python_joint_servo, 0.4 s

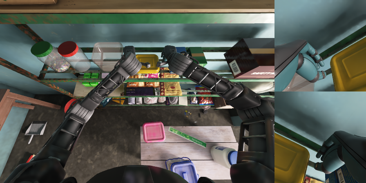R joints 67 48 -71 111 25 -71 73, 627 -166 1184, 33 5 -94, 94 -10 32, 13, tips 15 32 125, 21 60 125, 4 61 126, -12 61 122. L joints 46 11 -48 101 -4 -91 52, 624 37 1184, 32 7 -95, -94 -11 -32, 13, tips 15 -33 124, 21 -61 125, 4 -61 125, -13 -61 122. Torso joints 514. Base. Head 0 69. Camera 216 0 1652, 36 0 -93, 0 -100 0
right.servo_j([1.165, 0.833, -1.247, 1.944, 0.441, -1.237, 1.276])
right.gripper.move(0.013)
right.move_thumb(0.015, 0.032, 0.125)
right.move_index(0.021, 0.060, 0.125)
right.move_middle(0.004, 0.061, 0.126)
right.move_ring(-0.012, 0.061, 0.122)
left.servo_j([0.800, 0.199, -0.835, 1.760, -0.073, -1.586, 0.900])
left.gripper.move(0.013)
left.move_thumb(0.015, -0.033, 0.124)
left.move_index(0.021, -0.061, 0.125)
left.move_middle(0.004, -0.061, 0.125)
left.move_ring(-0.013, -0.061, 0.122)
torso.move(0.514)
base.move(0.000, 0.000, 0.000)
head.move(-0.001, 1.200)

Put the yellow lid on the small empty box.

right.servo_j([1.106, 0.818, -1.268, 1.922, 0.365, -1.201, 1.314])
right.move_thumb(0.015, 0.033, 0.125)
right.move_index(0.021, 0.060, 0.126)
left.servo_j([0.750, 0.207, -0.858, 1.735, -0.112, -1.526, 0.935])
left.move_middle(0.004, -0.061, 0.126)
